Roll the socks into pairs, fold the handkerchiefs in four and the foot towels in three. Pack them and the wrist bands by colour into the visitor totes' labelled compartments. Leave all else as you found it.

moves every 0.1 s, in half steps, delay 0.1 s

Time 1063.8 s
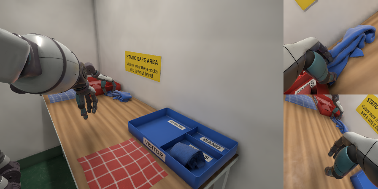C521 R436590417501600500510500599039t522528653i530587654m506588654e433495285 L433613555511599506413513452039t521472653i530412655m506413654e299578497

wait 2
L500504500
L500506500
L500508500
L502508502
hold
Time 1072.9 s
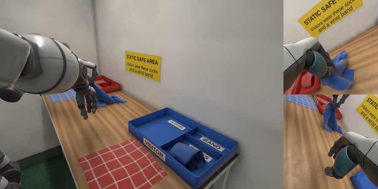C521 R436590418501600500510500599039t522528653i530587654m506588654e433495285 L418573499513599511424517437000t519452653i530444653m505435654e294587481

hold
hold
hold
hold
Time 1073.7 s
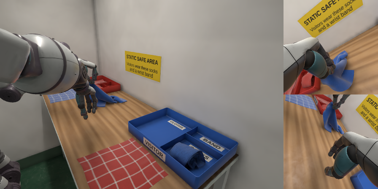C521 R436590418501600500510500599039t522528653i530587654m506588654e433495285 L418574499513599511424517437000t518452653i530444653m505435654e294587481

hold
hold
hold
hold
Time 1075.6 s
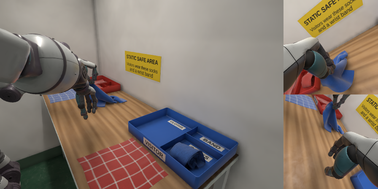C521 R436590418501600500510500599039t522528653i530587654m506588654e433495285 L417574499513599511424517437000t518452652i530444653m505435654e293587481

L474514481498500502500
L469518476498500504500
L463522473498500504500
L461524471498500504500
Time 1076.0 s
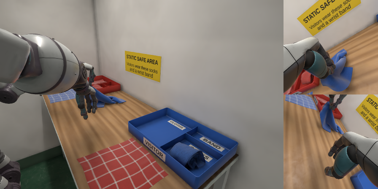C521 R436590418501600500510500599039t522528653i530587654m506588654e433495285 L412577494512599510424515437000t518452652i530444653m505435654e287589478

L461524471496500503500
L463524471496500503500
L463526471497500506500e463506487
L465526472497500506500e465504490
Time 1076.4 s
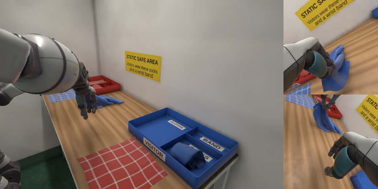C521 R436590418501600500510500599039t522528653i530587654m506588654e433495285 L404582488510599507424512436000t518453653i530444653m505435654e279591474

L467528474495502505500
L467532474493502505500
L469534474495502507500
L469534474495502507500
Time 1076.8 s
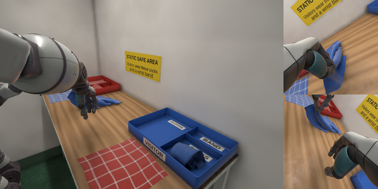C521 R436590418501600500510500599039t522528653i530587654m506588654e433495285 L396589482506600504423507437000t518453653i530444653m505435654e271591471

L471534476495504507500
L472538479493504507500
L482542484493504509500
L489546491493504509500
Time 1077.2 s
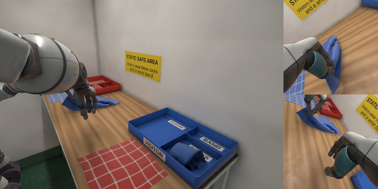C521 R436590418501600500510500599039t522528653i530587654m506588654e433495285 L390596478501600500421501438000t518453653i530444653m505435654e265592469

L498546500495506505500
L505546507498506502500
L511540511500506498500
L512536516502506496500e486496514
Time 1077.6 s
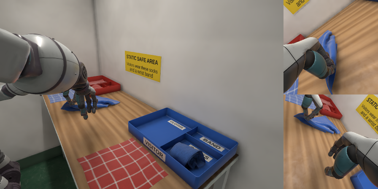C521 R436590418501600500510500599039t522528653i530587654m506588654e433495285 L390606478497600498419496442000t518453653i530444653m505435654e262591469

L512526514503504494500e486496514
L509520511503502494500
L505508505
hold
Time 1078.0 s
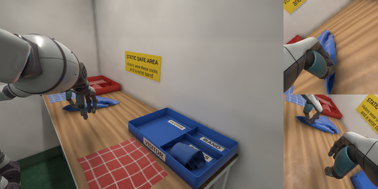C521 R436590418501600500510500599039t522528653i530587654m506588654e433495285 L392611480500600500417500444000t518453653i530444653m505435654e260591471

L500502500
hold
hold
hold
L500500500
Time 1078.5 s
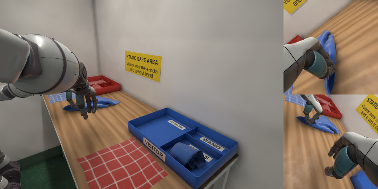C521 R436590418501600500510500599039t522528653i530587654m506588654e433495285 L393611480500600500417500444000t518453653i530444653m505435654e260591471

L498498500
hold
L500500500
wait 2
L505500491500498500500
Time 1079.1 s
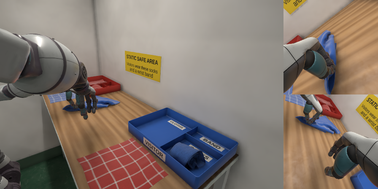C521 R436590418501600500510500599039t522528653i530587654m506588654e433495285 L392611480500600500417500444000t518453653i530444653m505435654e260591471

L511498479500494500500
L516496468500492500500
L519494460500490500500
L519494456500488500500
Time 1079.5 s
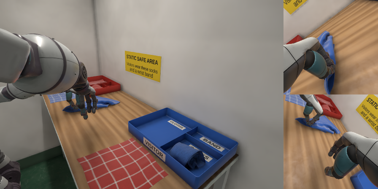C521 R436590418501600500510500599039t522528653i530587654m506588654e433495285 L395610475500600500420500439000t518453653i530444653m505435654e264593465

L521496456502488500500e535510462
L523498457500488500500e536504486
L525500457500490500500e537500507
L525500457500490500500e538496517
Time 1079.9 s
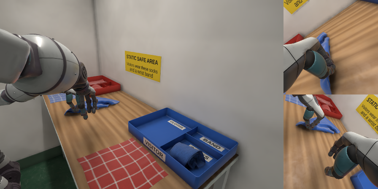C521 R436590418501600500510500599039t522528653i530587654m506588654e433495285 L400610465501600500426501433000t518453653i530444653m505435654e272594461

L523504457500490502500e540496515
L525500457500490500500e541500495
L523502457500490500500e538504472
L523502458500490500500e533506464
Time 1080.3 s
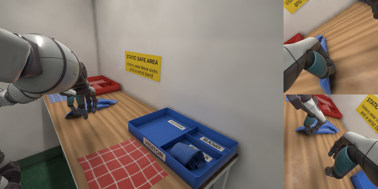C521 R435590418501600500510500599039t522528653i530587654m506588654e433495285 L405610456500600500431500427000t518453653i530444653m505435654e279594460

L520500466500490500500
L515502474
L510500481500496500500
L505500491
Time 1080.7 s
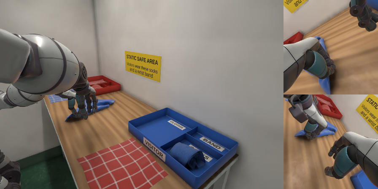C521 R436590418501600500510500599039t522528653i530587654m506588654e433495285 L408610450500600500435500424000t518453653i530444653m505435654e284595454

hold
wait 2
L502502500t506474490i499511495m501508496
L502504498t504492496i500494500m501495499
L502504498t503515501i501473502m501483500
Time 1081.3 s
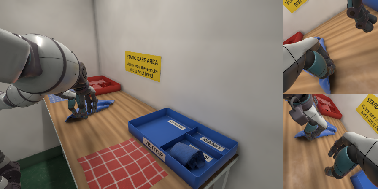C521 R436590418501600500510500599039t522528653i530587654m506588654e433495285 L409611450500600500435500424000t518452652i529443653m505434654e285595453

L500504498500502500500t503524502i501469502m500477501
L500504500t502524502m500480501
L500504500t501512500i500488500m500490500
L498504498t500503500
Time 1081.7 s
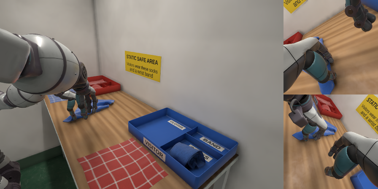C521 R436590418501600500510500599039t522528653i530587654m506588654e433495285 L409612450500600500435500424042t521474654i530412655m506410655e284595454

L498504498498502500500
L498502498t500499500
L500502498
hold
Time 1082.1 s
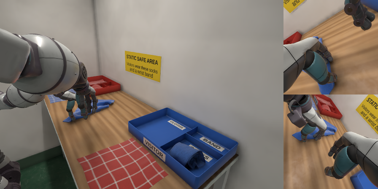C521 R436590418501600500510500599039t522528653i530587654m506588654e433495285 L408612449500600500434500425045t521475654i530410655m506409654e284595454

L498504498
hold
L498502498
L498500498
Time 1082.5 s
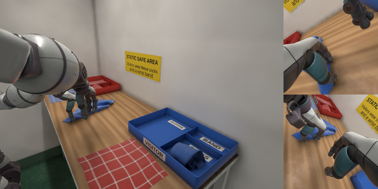C521 R436590418501600500510500599039t522528653i530587654m506588654e433495285 L408613449500600500434500425045t521474653i530410655m506409654e283595453

L498500496
L497500496
hold
L498502498
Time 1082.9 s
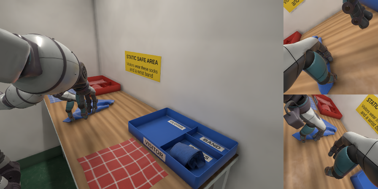C521 R436590418501600500510500599039t522528653i530587654m506588654e433495285 L408613448500600499434500425045t521474653i530410655m506409654e283595453

hold
hold
hold
L500480504500504500500
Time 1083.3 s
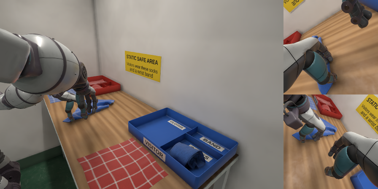C521 R436590418501600500510500599039t522528653i530587654m506588654e433495285 L408613448500600500434500425045t521474653i530410655m506409654e283595453

L497460506502510500500
L494446513502514500500e510494533
L491448521500518502500e507492545
L488456535500524502500
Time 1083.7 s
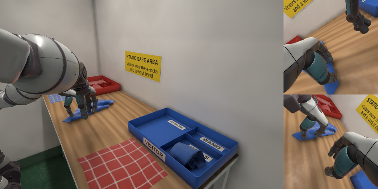C521 R436590418501600500510500599039t522528653i530587654m506588654e433495285 L407603450500600501427500432045t521474653i530409655m506409654e284594459

L482466546500528500500
L477478554498530500500
L477480556498532500500
L479482558498532500500
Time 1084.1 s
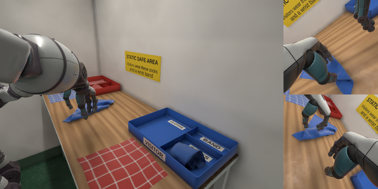C521 R436590418501600500510500599039t522528653i530587654m506588654e433495285 L403598461500600501414500449045t521474653i530409655m506409654e278591473

L479484558498532500500
L479484558498532500500
L477484558500532500500
L477484558500532500500
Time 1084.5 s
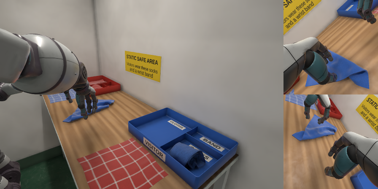C521 R436590418501600500510500599039t522528653i530587654m506588654e433495285 L398594472500600501404500471045t521474653i530409655m506409654e270585489

L477484558498532500500
L479488558498532502500
L481494558498532502500
L483500558498532500500
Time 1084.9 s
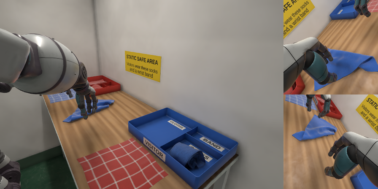C521 R436590418501600500510500599039t522528653i530587654m506588654e433495285 L394591484499600501400500494045t521474653i530409655m506409654e263576505

L483504558498530500500
L481504556498530500500
L483504556498532500500
L483506558498532500500
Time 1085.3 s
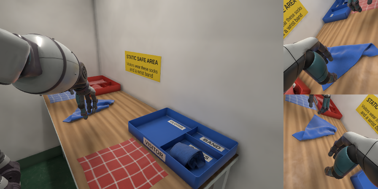C521 R436590418501600500510500599039t522528653i530587654m506588654e433495285 L390592496500600501401500517045t521474653i530409655m506409654e256566516

L483508558498532500500
L483506558498532500500
L483504556500530502500
L486504551500528502500
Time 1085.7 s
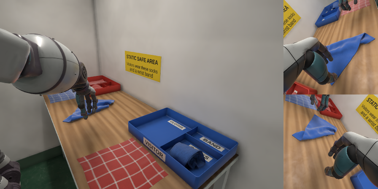C521 R436590418501600500510500599039t522528653i530587654m506588654e433495285 L387593508500600501408500539045t521474653i530409655m506409654e253557525

L487504543498524500500
L490504535498520500500
L493502525500514500500
L496500514
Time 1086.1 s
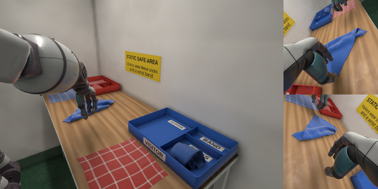C521 R436590418501600500510500599039t522528653i530587654m506588654e433495285 L385593515500600500415500553045t521474653i530409655m506409654e253553529

hold
hold
hold
R492494519 L514500502500506500500t500497500i500503500m500503500
R481492540500498500500 L528498501500512500500t500495499m500501500
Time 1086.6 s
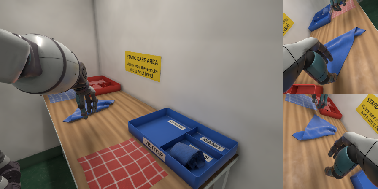C521 R436590418501600500510500599039t521528653i530587654m506588654e434496286 L384593516500600500415500553045t521474653i530410655m506409654e254553529

R471496559 L542496503500516502500t500498500i500501500
R464502568500496500500 L550494504500520502500t500498500i500502500m500501500
R457502575 L556492507500522500500t500493499i500505499m500503500
R454502577500496500500 L556492505498524500500t500501500i500501500m500501500
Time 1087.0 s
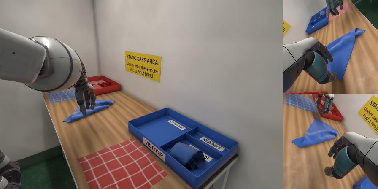C521 R429589430501600500508500600039t521528653i530587654m506588654e439502297 L393592516500600500423499564038t522471653i530413655m506411654e267554530

R452502579500494500500e529534580 L558492505500524500500t500502500m500501500
R454502581502494500500e528530582 L558492505500524500500
R458502582502496500500 L558490505500522500500i500499500
R458508580500496500500 L556494503500522500500
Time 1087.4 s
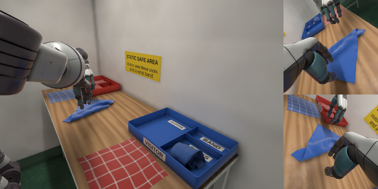C521 R420589447501600501505499600039t521528653i530587654m506588654e445510314 L405591517500600500435500576038t521471653i530413655m506413654e284553531

R462504584500494500500 L558492503500522500500
R466504584502494500500 L556496501500524500500
R468506585502494500500e509526592 L552502500500524500500
R468508585e507522593 L549506498500524500500
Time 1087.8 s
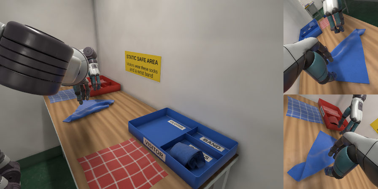C521 R412591465500600500501500600039t522528653i530587654m506588654e448516333 L417590518499600499449500586038t521471653i530413655m506413654e301551529

R467508587500494500500 L547508496502522500500
R467508587500494500500 L545512495502522500500
R469506587502494498500 L545512495500522498500
R470506585502496498500 L545512495500522498500
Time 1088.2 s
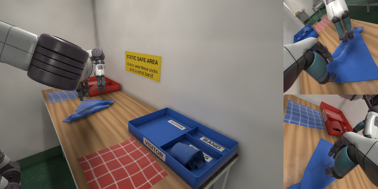C521 R405593483500600500497500600039t522528653i530587654m506588654e448521353 L427592517499600500464500593038t521471653i530413655m506413654e315548526

R468506585502496500500e489514589 L545512493502524500500
R468508585502494500500 L545514493502524500500
R472516581502494498500 L539522493500522500500
R473526573500496498500 L531530494500518500500
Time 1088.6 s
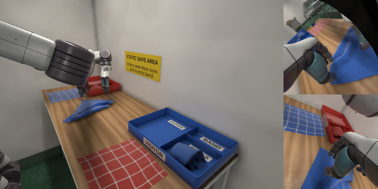C521 R399594501500600500493500600039t522528653i530587654m506588654e445524372 L436595516500600500481500598038t521471653i530413655m506413654e329543522

R479536560500496500500 L523534497502516500500
R484542546502496500500 L516534498502512498500
R490542533 L510532497502508500500
R493534521 L504526498502506500500
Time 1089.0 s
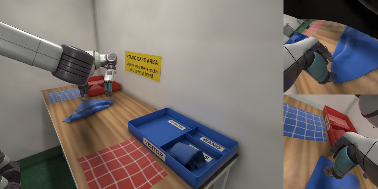C521 R395602513500600500490500600039t522528653i530587654m506588654e441529383 L441602515500600499491501600038t521471653i530413655m506413654e337542518

R499518512 L504512498
R500508502 L500506500
hold
hold
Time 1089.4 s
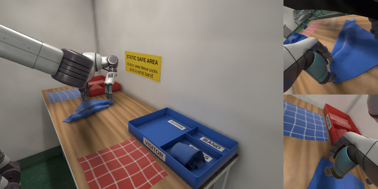C521 R395605515500600500490500600039t522528653i530587654m506588654e440530384 L441605515499600500493500600038t521471653i530413655m506413654e338542517

hold
hold
L500502500
R500502500
Re502492502 L500502500
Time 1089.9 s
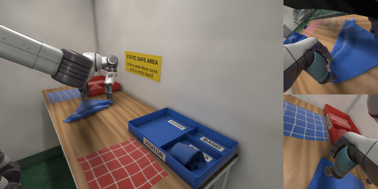C521 R395605515500600501490499600039t522528653i530587654m506588654e440530384 L441605515499600500493500600038t521471653i530413655m506413654e338542517

hold
hold
hold
R498504498 L500506500
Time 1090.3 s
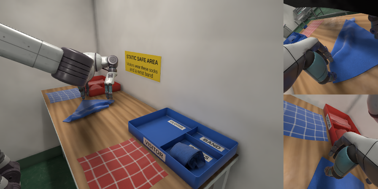C521 R395606515500600501490499600039t522528653i530587654m506588654e440529384 L441605515499600500493500600038t521471653i530413655m506413654e338542516

R500506498500498500500 L500508504500502500500
R500512496 L498512504498504500500
R503516494 L496516503
R503520494 L496518503500502500500
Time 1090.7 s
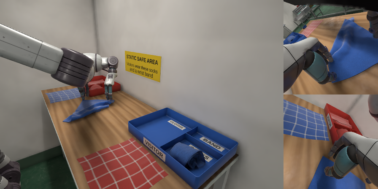C521 R395607514500600500489500599039t522528653i530587654m506588654e439530384 L441607515500600499495501600038t521471653i530413655m506413654e338542516

R502518496498500500500 L496520503
R500518498 L498518502500502498500
R500518498 L500518502
R498516498 L500516500500502500500
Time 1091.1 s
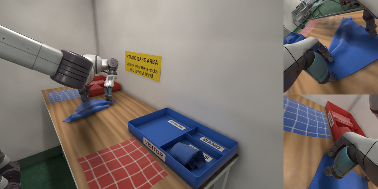C521 R395611514500600500489500599039t522528653i530587654m506588654e439532384 L440611516500600500496500600038t521471653i530413655m506413654e339543515

R500510498 L500510500
L500504500
hold
hold
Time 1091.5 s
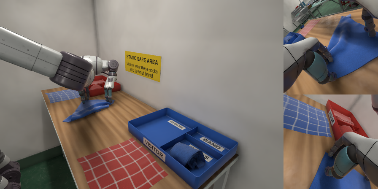C521 R395613513500600500489500599039t522528653i530587654m506588654e438533383 L440613516500600500497500600038t521471653i530413655m506413654e339543514

hold
L500502500
R500504500 L500504500
R500506500 L500506500
R500508500 L500506500
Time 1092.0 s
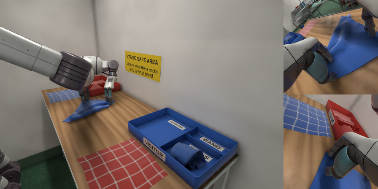C521 R395614513500600500489500599039t522528653i530587654m506588654e438533383 L440614516500600500497500600038t521471653i530413655m506413654e339543514

R500506500 L500506500
R500506500 L500506500
R500506500 L500508500
Rt500501500
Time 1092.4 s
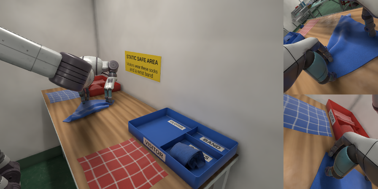C521 R395614513500600500489500599039t521528653i530587654m506587654e438533383 L440614516500600500497500600038t521471653i530413655m506413654e340543514

R500506500
Li500499500m500499500
L500506502m500499500
Lm500498501
Rt500501501i500500501
Rt500503500i500497500m500497500 Lt500497501i500502501m500502501
Rt500505500i500495500m500496500 L500506500t500496500i500504500m500504500
R502506498t501506500i500494500m500496501 L500504498t500495500i500505500m500505500
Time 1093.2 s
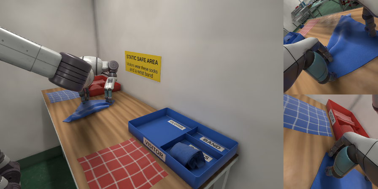C521 R395614513500600500489500599035t521530653i530585655m506585654e438533383 L440615515500600499497501600035t521470654i530414655m506415654e340543514

R502504496i500495500m500496500 Lt500494500i500506500m500505500
R502504496t501505500i500495500m500495500 L500506500i500505500m500504500
R502504496t500505500i500494500m500495500 L500504498t500495500i500505500m500504500
R502504496t500505500i500495500m500495500 Lt500495500i500506500m500504501
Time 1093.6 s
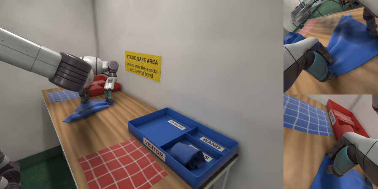C521 R395614513500600500489500599023t521535654i530578655m506579654e438533383 L440614515500600500497500600024t521465654i530421655m506421654e339544514

R502506496t500505500i500494500m500495500 L500506498t500494500i500505500m500504501
R502506496t500506500i500494500m500495500 L500506498t500494500i500506500m500505500
Rt500506500i500494500m500495500 L500506498t500494500i500506500m500506500
R502506496t500506499i500494499m500495500 L500506498t500494500i500506500m500505500
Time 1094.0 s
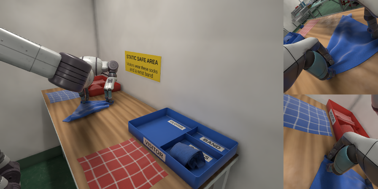C521 R395614512500600500489500599013t521540654i530573655m506573654e438533382 L440614514500600500497500600011t521458654i530428655m506427655e339544514

R502506496t500508499i500492499m500495500 L500506498t500494500i500506500m500505500
R502506496t500502499i500497499m500495500 L500506498t500493500i500507500m500505500
R502506496m500495500 L500508498t500492499i500507499m500505500
R502506496m500495500 Lt500495499i500508499m500505500
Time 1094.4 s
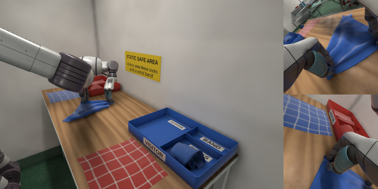C521 R395614511500600500489500599007t521542653i530570655m506568655e438533381 L440614513500600500497500600002t521455655i530433656m506433655e339544513

Rm500494500 Lt500496499i500504499m500506500
R502506498m500494499 L500506500t500494499m500503500
Rt501508498i500496499m500497498 Lt501481495i499511496m500503498
Rt502520494i500488496m501494496 L500508502t503469489i498519492m500507495
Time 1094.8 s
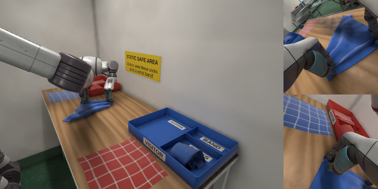C521 R395614511500600500489500599005t521541653i530569654m506564655e438533381 L440614513500600500497500600000t521454655i530434656m506436655e339544513

Rt504531489i499482493m501491495 Lt504461483i498525489m501510494
Rt505532488i499482492m501490495
Ri499482492
Rm501489495
Rt505531488
